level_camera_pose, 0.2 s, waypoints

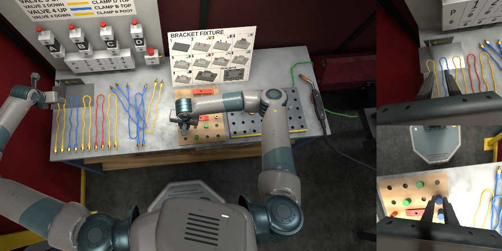R -1 1165 352, 0 100 0, -99 0 16, 23. L -611 1092 455, -3 95 31, 99 0 10, 34. Base. Camera 1199, 1 96 29, 100 -2 0
R500791338500600500401500516023 L347773364497595531599500510034 B500500500

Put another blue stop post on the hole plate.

R501783339500600500401500516000
